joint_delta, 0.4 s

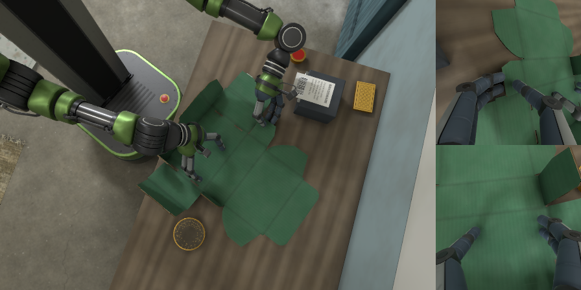R joints -19 5 87 32 -55 88, 595 -28 21, 54 -5 -84, -3 -100 5, 98, tips 0 -57 145, 12 56 147, -12 60 145. L joints 13 22 59 69 -89 50, 652 175 35, 42 -45 -79, -23 -89 38, 12, tips 0 15 145, 12 -14 146, -12 -14 147. Torso joints 664. Base. Camera 710 -117 929, -14 15 -98, 78 63 -1

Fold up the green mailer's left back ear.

R499504479495506497499t500499500i500500500m500497501 L490475558523539576495t500500500i500509497 T499 B500500500
